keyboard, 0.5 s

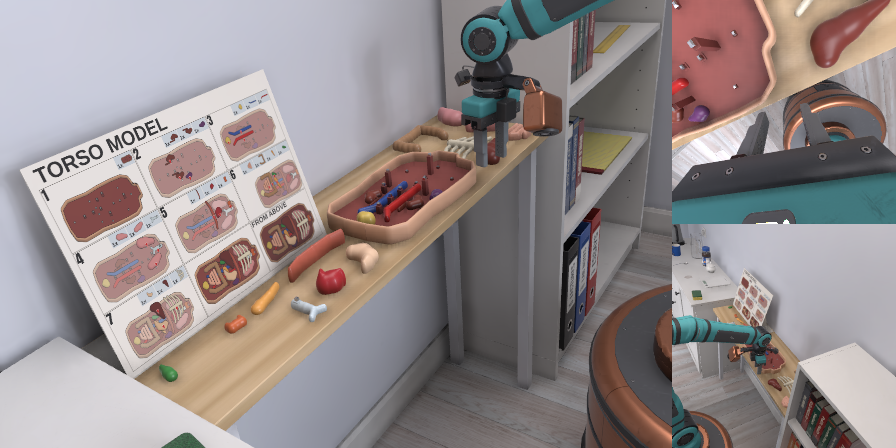R 232 487 1122, -1 100 0, 77 0 63, 45. Camera 1292, -6 47 88, 99 13 0

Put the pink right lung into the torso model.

> a1 f30
